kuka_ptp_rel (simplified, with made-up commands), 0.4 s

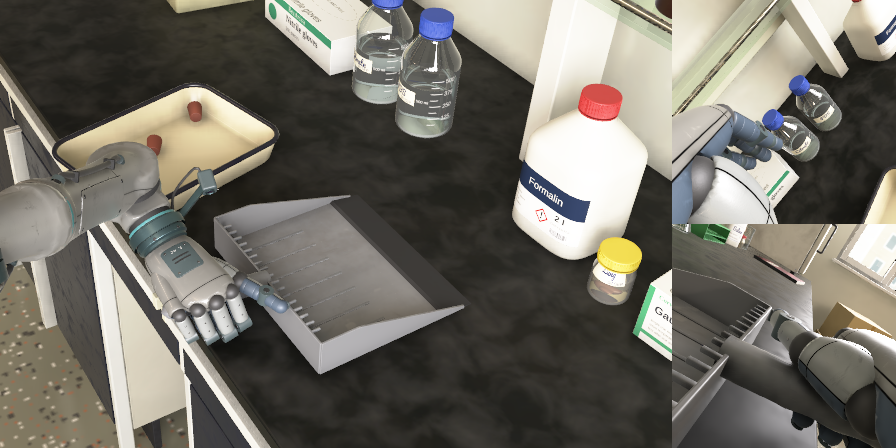R joints 106 -11 62 84 20 128 -80, 536 77 -3, 38 -15 -91, 58 -73 36, 0, tips 64 96 79, 21 35 76, 5 32 69, -11 29 63, -27 30 58. L joints 147 85 89 99 -37 -150 90, 391 466 345, 0 0 -100, -92 -39 0, 93, tips 15 10 122, 21 -103 119, 4 -105 123, -13 -106 119, -28 -102 98. Torso joints 661. Camera 694 -656 795, -6 77 -64, 99 12 5

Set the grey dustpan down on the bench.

R: PTP_REL {A1 2.16, A2 0.50, A3 0.78, A4 0.53, A5 1.13, A6 0.48, A7 -1.52}
R: SET_index({index_x 1.1, index_y 50.7, index_z 37.4})
R: SET_middle({middle_x 0.1, middle_y 54.1, middle_z 50.3})
R: SET_ring({ring_x -2.7, ring_y 51.4, ring_z 50.3})
R: SET_little({little_x -6.0, little_y 44.3, little_z 38.8})
L: PTP_REL {A1 -0.03, A2 -0.01, A3 -0.01, A4 -0.03, A5 -0.06, A6 0.06, A7 -0.07}
